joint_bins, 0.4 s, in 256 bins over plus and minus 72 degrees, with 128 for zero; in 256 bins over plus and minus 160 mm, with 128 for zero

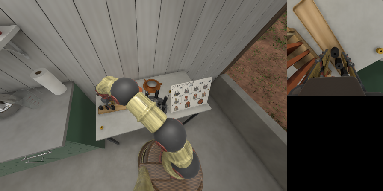R joints -50 36 28 71 0 45 156, 463 521 76, 0 0 -100, -96 28 0, 42. Torso joints 186. Base. Camera 46 200 923, 54 1 -84, 3 -100 0

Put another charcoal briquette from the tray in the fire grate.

128 130 129 127 128 126 128 82 128 128 128 128
